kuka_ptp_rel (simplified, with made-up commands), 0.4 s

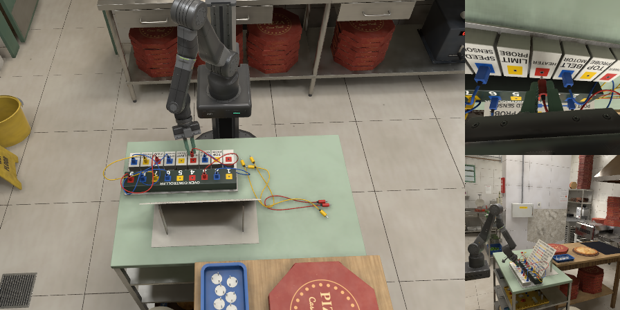R joints 32 35 112 73 25 -112, 431 -144 91, 54 15 -83, -26 96 0, 13. Torso joints 537. Base. Camera 1490 17 1536, -58 1 -81, 3 100 -1

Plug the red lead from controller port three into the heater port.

PTP_REL {A1 -0.02, A2 0.36, A3 -0.12, A4 0.50, A5 -0.08, A6 -0.54}
GRIP(0.0)
